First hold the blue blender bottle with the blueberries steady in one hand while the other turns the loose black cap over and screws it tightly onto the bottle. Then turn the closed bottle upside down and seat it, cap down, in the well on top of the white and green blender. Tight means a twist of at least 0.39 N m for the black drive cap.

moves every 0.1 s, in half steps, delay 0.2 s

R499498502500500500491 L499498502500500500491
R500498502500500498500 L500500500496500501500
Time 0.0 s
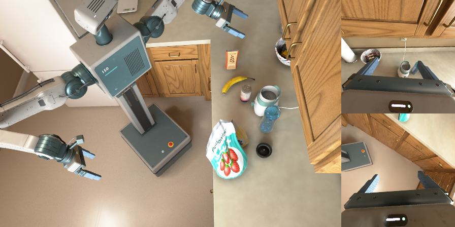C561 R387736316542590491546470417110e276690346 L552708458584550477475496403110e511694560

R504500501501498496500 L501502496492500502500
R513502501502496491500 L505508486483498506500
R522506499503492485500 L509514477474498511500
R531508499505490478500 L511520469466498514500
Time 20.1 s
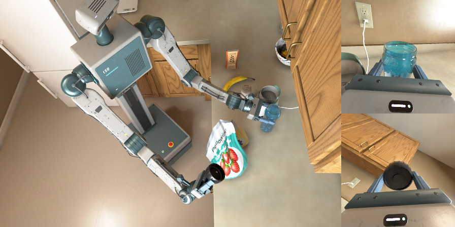C561 R507755309560424524467449421077e409787359 L589791386591512460460498408072e481812472

R519492518466498523500 L487442437473532465500
R523492519461496526500 L484454436479542466500
R524492523455496527500 L484464442486546468500
R526494522454496530500 L481468447489546472500
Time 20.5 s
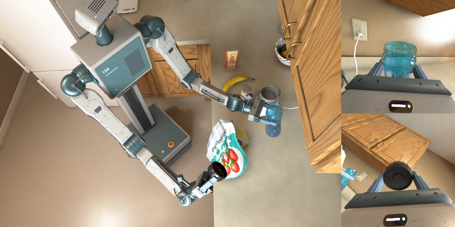C561 R511754312567436537474433430077e409784356 L587780376586490450449491415072e482811469

R526492521454498530500 L477472448492546475500
R526494521454498530500 L473470447492544477500
R525494519453498528500 L467466442493546479500
R525496517453498528500 L461464433495550481500
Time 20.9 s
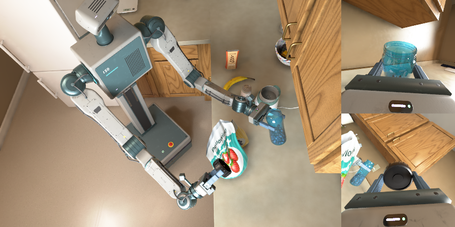C561 R516754315575460552489414451077e411779351 L585776367566473430427496432072e487809469

R525494517453498528500 L454472421504554485500
R525496517453498528500 L448486412516556488500
R524496515453498528500 L446502412527556491500
R524496513453496528500 L447514418535552493500
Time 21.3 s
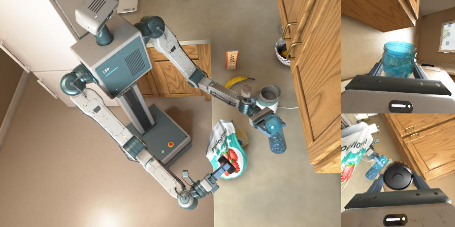C561 R521753318579489561505403476077e415773349 L578771354540467415410504456072e493804463

R526496512453496528500 L450522430540548496500
R526496512453496528500 L452524440544546495500
R528496512453498528500 L453520450548542492500
R527496510453498528500 L453516458549540490500
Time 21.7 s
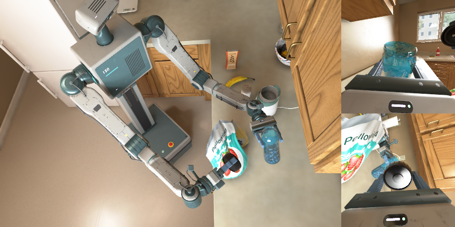C561 R526754320577519561522402504077e421764348 L570774340511485402402513487072e499797455

R528496512453498528500 L452512464550538484500
R525498510453498528500 L453510468549536480500
R525500510453498528500 L454508472547532474500
R522500507455498527500 L455506476544530471500
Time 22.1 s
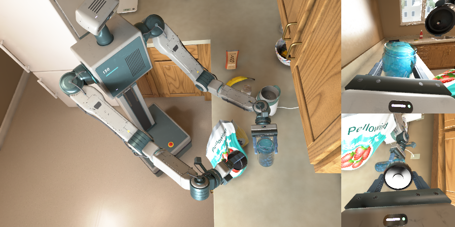C561 R532754322570548553537412530077e428753350 L562778332487513402403519515072e504788446

R520500507459498525500 L460504481543530467500
R518502506462498522500 L463500484541528465500
R516508508469498516500 L466494488535526467500
R516512508476500512500 L469488491530522472500
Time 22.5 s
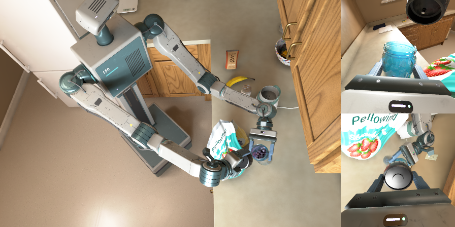C561 R536755323560570538549430551077e434744354 L555780328475542413412528539072e506779436

R513512509485500508500 L473480492522516480500
R508512508491500504500 L477478491515510486500
L482482494
hold
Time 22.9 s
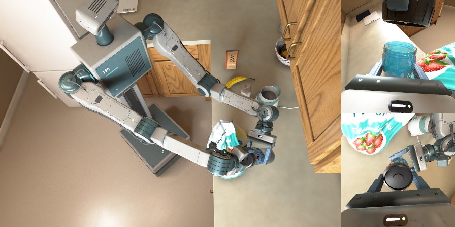C561 R540757324555579529554441560077e437740357 L551779326472559424422532554072e505773429

hold
hold
R495496503
hold
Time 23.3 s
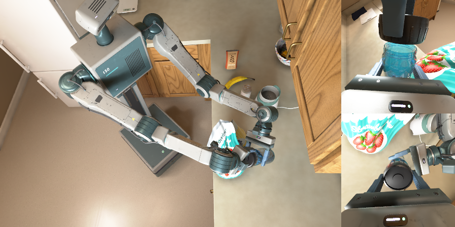C561 R541758324554579528554442561077e437740357 L550778325473562426423533555072e505773428

hold
hold
hold
R492496502 L494494501
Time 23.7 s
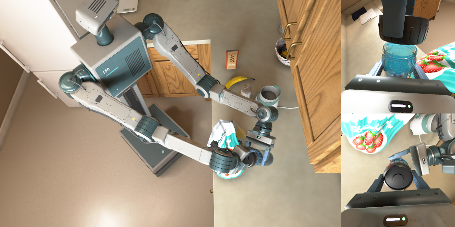C561 R541758324554579528554442561077e437740357 L550778325473562426423533555072e505773428

hold
hold
hold
R495494505498500500500
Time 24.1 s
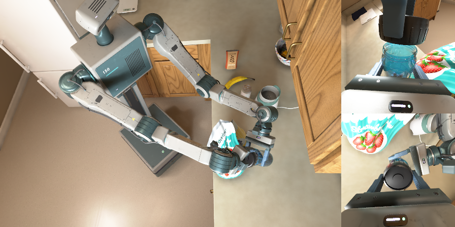C561 R540758324554579528554442561077e437740357 L550778325473562426423533555072e504773428

R496494507495502503500
R498492511490504509500
R501492514486506512500
R503494514488504509500
R503496512491504506500
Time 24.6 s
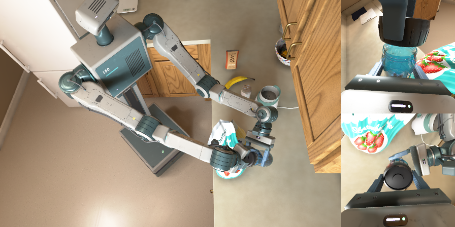C561 R541758325551583523557447563077e439739359 L549778325473562426423533555072e504773428

R499498506495502503500
hold
hold
hold
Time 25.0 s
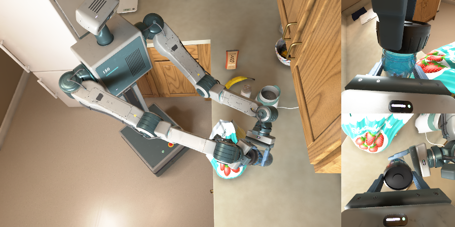C561 R542758326549585519560452564077e440738361 L550778325473562426423533555072e504773428

hold
hold
R499502504
R503510505
R505516505
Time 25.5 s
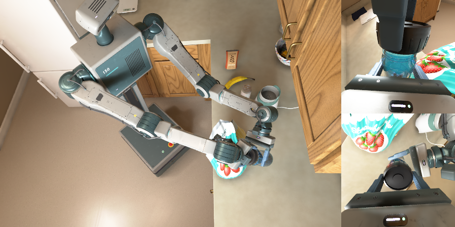C561 R542758326549585518560452564077e440738361 L550778325473562426423533555072e504773428

R506518507
R506516507
R506514507500502500500
R501508504504512501500
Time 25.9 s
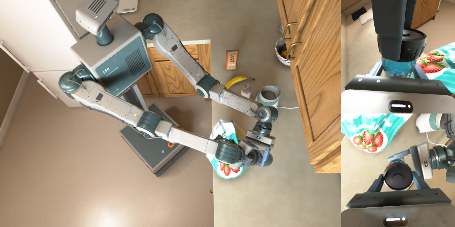C561 R544762327549585519560452564077e441737362 L550778325473562426423533555072e504773428

R497502503512524505500
R495498503525544508500
R494498501536564512500
R495498503549586517500
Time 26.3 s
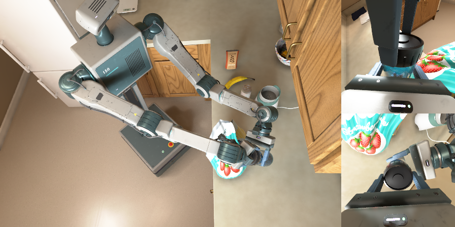C561 R545763327549585518569450553077e441736362 L550778325473562426424533556072e504773428

R495498503558602519500
R495498503563612522500
R495498503565616523500 L494494501498500500500
R495498503567616523500
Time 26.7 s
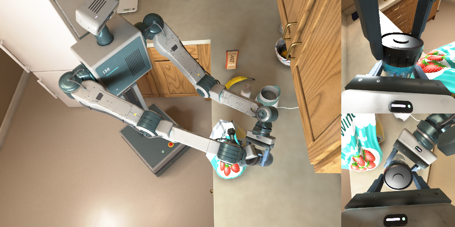C561 R545763327549585518587452492077e441736362 L550778325473562426424533556072e504773428

R495498503567618523500 L494492501497502503500
R495498503567618523500 L494492499493502504500
R495496503567618523500 L494492499491502504500
R495498503567618523500 L494492501491502504500
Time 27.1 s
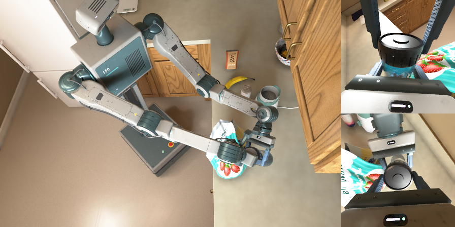C561 R545764327548586517561481423077e441736362 L550778325471560426424533556072e505773428

R495496503567618521500 L494492501491504504500
R495496503569618520500 L492492502491504506500
R495496503569618522500 L494492501491504506500
R494496501569618522500 L494492501491504504500
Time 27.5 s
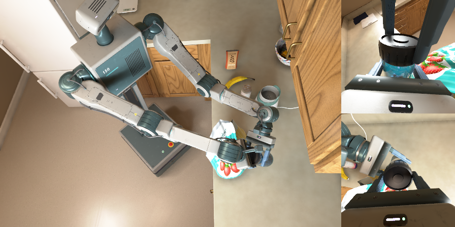C561 R545764328548586517496522402077e441737363 L549777325469556423423533555072e505773429

R496496501567618523500 L494492501493504504500
R494496501567618523500
R494496501567618523500 L495492503496502501500
R494496501567618523500
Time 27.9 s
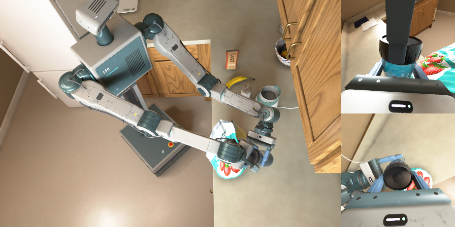C561 R545764328549586518434549444077e441737362 L549777325466553422424532556072e506773430

R494496501567616523500 L495492503496500501500
R494496501563608522500
R496496499556598519500
R496498499549584517500
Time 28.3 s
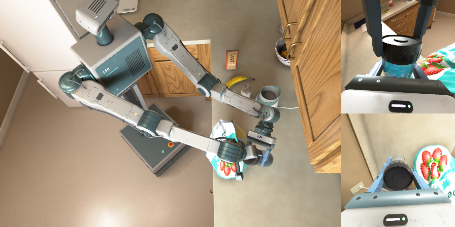C561 R546764328549585518413546518077e441737363 L549777325466552422423533555072e506773430

R494498499540572513500
R494496499533558510500
R494498499527548508500
R494496499520536505500
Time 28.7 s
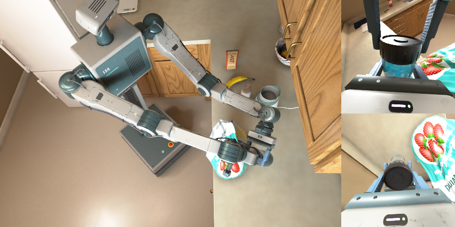C561 R546764328549585518428528564077e441736362 L549777325464552422424532556072e506773430

R494498499515526504500
R494498499509518502500
hold
hold
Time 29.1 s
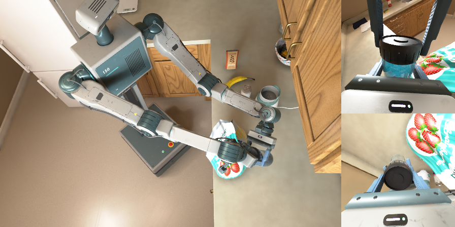C561 R546764328549585518438519576077e441736362 L549777325464552423424532557072e506772430

hold
R494498499502504500500
hold
hold
hold
R494498499502504500527
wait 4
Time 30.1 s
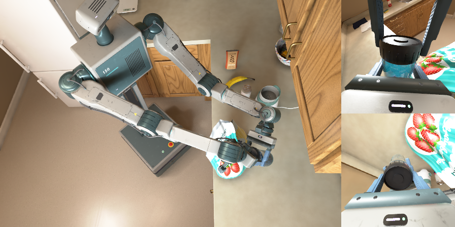C561 R546764328549585518439519577077e441736362 L549777325464552423424532557072e506772430

hold
hold
hold
R490490502 L499494502500498502500
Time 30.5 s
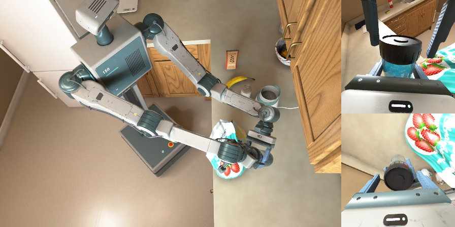C561 R546764328549585518440518578104e441736362 L549777325465551421423533555072e506774430

R486482501 L505492505499492506500
R482464502500498500500 L516486508496484515500
R479442505500496502500 L528482512494474524500
R476416510502494501500 L543476514490462535500
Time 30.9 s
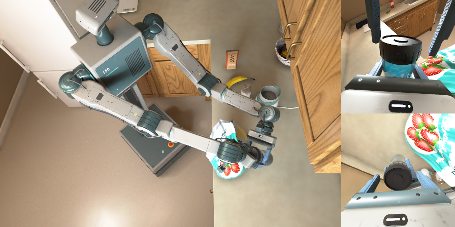C561 R545762327549585518440518578104e441737362 L550776325466549420420530552072e506774431

R475390514503492503500 L556472519487452546500
R473372517503492503500 L563466524481448556500
R475358516502492501500 L568466527478446561500
R480362495501496496500 L567468529476446563500
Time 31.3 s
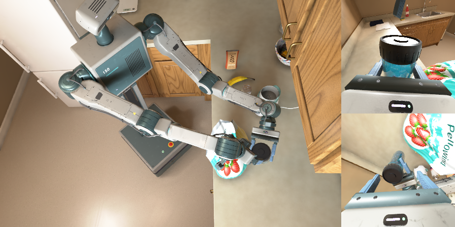C561 R542745329547586521437516576104e441729361 L560773328477536409404510528072e508778438

R488374460496504484500 L565472529477448565500
R497402418491514473500 L561476530475452568500
R505438386487522464500 L555478532471454569500
R508464381484524461500 L551484531470458569500
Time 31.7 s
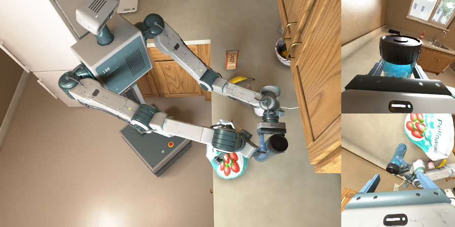C561 R541724324553583519439522576104e439714357 L572768333497517401404473498072e508784446

R505476396482522461500 L543486533466462570500
R500478426483518465500 L537490534462468573500
R495478456488512474500 L532492538458472572500
R493482481492506483500 L526494537456474573500
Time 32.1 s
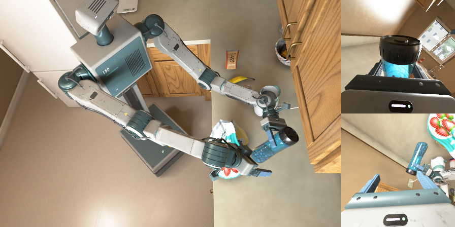C561 R543719305571570504456540580104e436719351 L580767338516501401426434487072e506790452

L520496538454478571500
R492494500 L515500537452480572500
L513502538451482570500
L512500542449482568500
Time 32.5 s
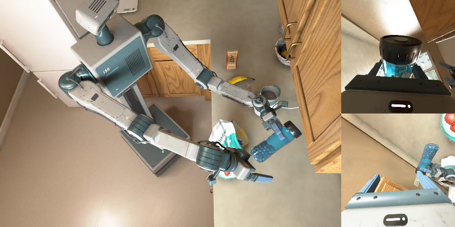C561 R543717303576565499461546580104e435724350 L585767345533485407461408501072e502796456

L509498547446482567500
L507492554441480564500
L505486561441476560500
L501480572440472558500
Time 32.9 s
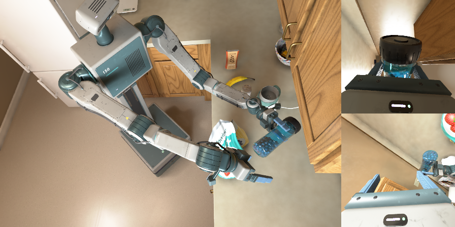C561 R542717302576565500461546580104e435724350 L588768352551474418498404529072e496801460

L498472585439470554500
L495468604437468553500
R494496501 L492466628434466549500
L493470650435466545500
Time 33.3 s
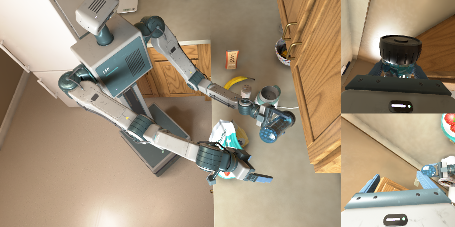C561 R542717302576565500461546580104e435724350 L589765366573469439520425562072e488807463

L497478665438468540500
L503484672439468538500
L507490673439468536500
L510500658442470531500
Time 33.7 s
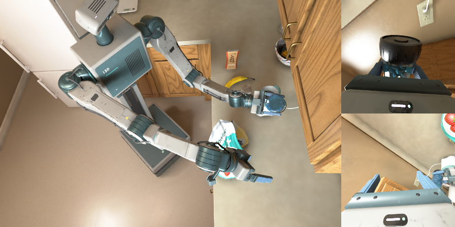C561 R542717302576565500461546580104e435724350 L589763392590474466522460589072e484811475

L513512637447472527500
L513522602460476520500
L513526563474484512500
L511520530487490505500
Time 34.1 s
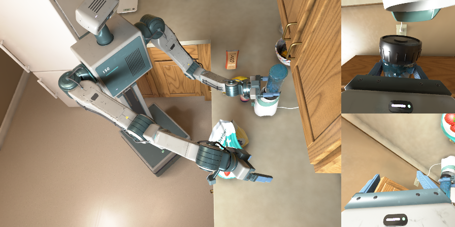C561 R542717303576565500461546580104e435724350 L592765417598483489510494599072e486811488

L507510513
hold
L497496503500500500500
hold
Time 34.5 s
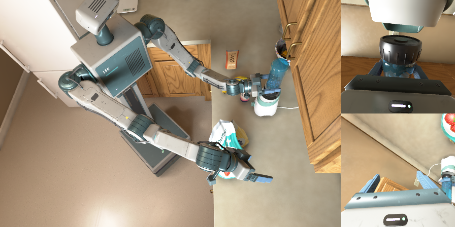C561 R542717302576565500461546580104e435724350 L594769420599485494506500600072e487811490

hold
hold
hold
hold
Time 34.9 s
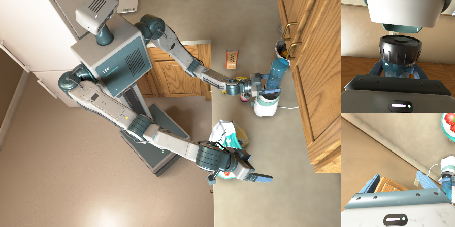C561 R542717303576565500461546580104e435724350 L593769421599486494506500600072e487811490

hold
R494496499 L496494499500500500500
hold
L498494499
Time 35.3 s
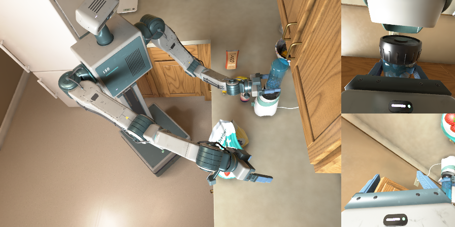C561 R543717302576565500461546580104e435724350 L594769421599486494506500600072e487811490

hold
hold
hold
hold
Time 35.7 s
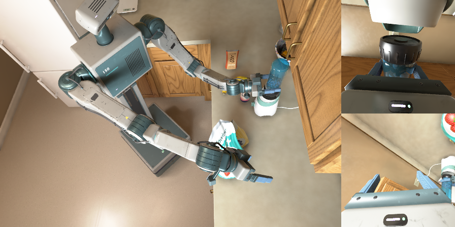C561 R542717302576565500461546580104e435723350 L594769420599486494506500600072e487811490

hold
hold
hold
hold
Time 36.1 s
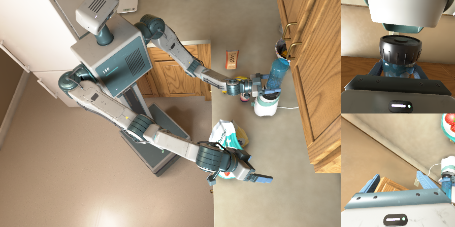C561 R542717302576565500461546580104e435723350 L594769420599486494506500600072e487811490

hold
hold
hold
hold
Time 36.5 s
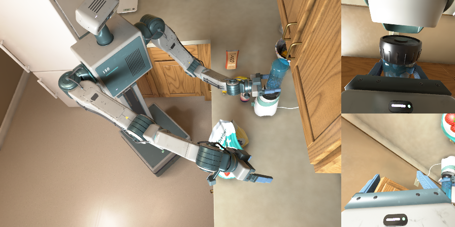C561 R542717302576565500461546580104e435723350 L594769420599486494506500600072e487811490

hold
hold
hold
hold
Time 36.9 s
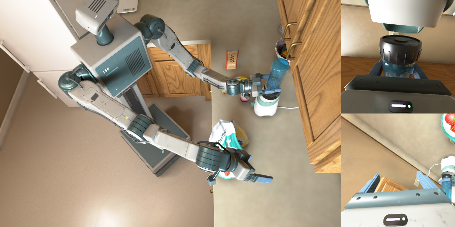C561 R542717302576565500461546580104e435723350 L594769420599486494506500600072e487811490

hold
hold
hold
hold
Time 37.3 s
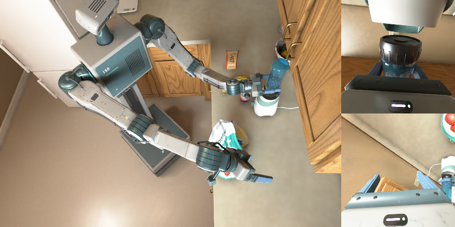C561 R542717302576565500461546580104e435723350 L594769420599486494506500600072e487811490

hold
hold
hold
hold
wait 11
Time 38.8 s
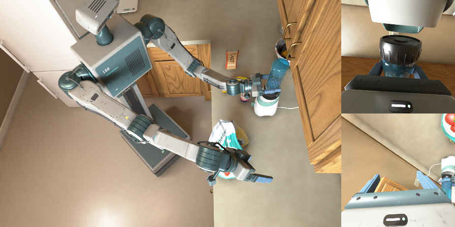C561 R542717302576565500461546580104e435723350 L594769420599486494506500600072e487811490

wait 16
L494502501
L492514502
L492530500
L494544499
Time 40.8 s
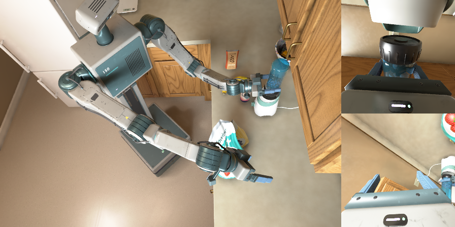C561 R542717302576565500461546580104e435723350 L594769420599486494506500600072e486811490

L494550501500500500500
L496554501
L496548501
L496540501
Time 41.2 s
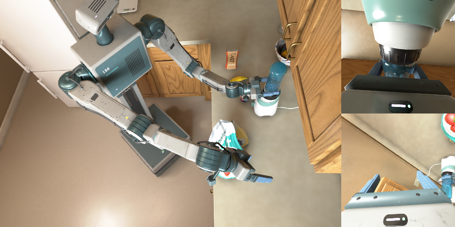C561 R542717302576565500461546580104e435723350 L593777420599486494506500600072e483813491

L496526501
L496518501
L496510501
hold
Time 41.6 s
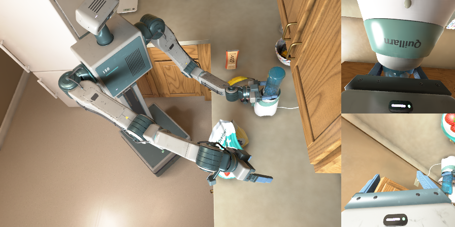C561 R542717302576565500461546580104e435723350 L593785421599486494506500600072e481814491

hold
hold
hold
hold
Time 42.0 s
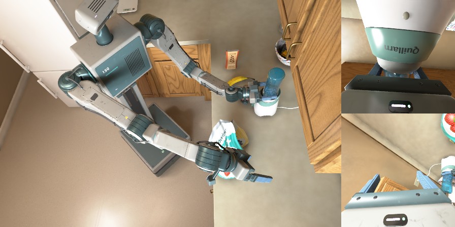C561 R542717302576565500461546580104e435723350 L593785420599486493507500600072e481814491

hold
hold
hold
hold
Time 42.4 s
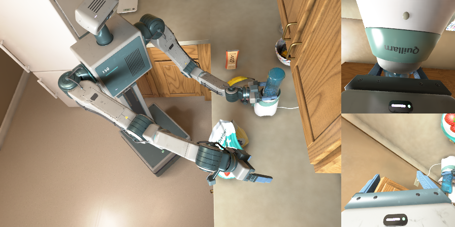C561 R542717302576565500461546580104e435723350 L593785420599486493507500600072e481814491

hold
hold
L496502501500500500538
hold
